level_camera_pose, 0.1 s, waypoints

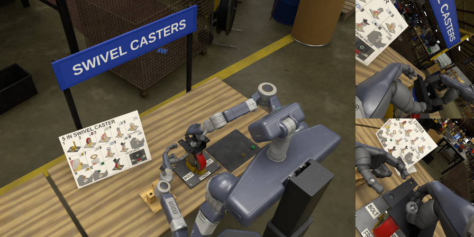R 69 1279 1063, -1 100 -3, -86 1 52, 29, tips 15 22 125, 24 66 125, 6 66 125, -10 43 56, -22 42 50. L 1 1268 1005, 76 0 65, 65 -9 -76, 70, tips 15 -4 124, 24 -89 126, 7 -89 125, -10 -40 66, -21 -39 59. Base. Camera 1472, -1 72 70, 100 1 0
R517820516499600497414501552029t500500500i500500500m500500500r500500500l500500500 L500817501576500565565491424070t500500500i500500500m500500500r500500500l500500500 B500500500

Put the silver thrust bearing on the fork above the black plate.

R517820516499600497415501552037t500497500i500506500m500505500 L500817501576501565565490424070t500499500r500499500
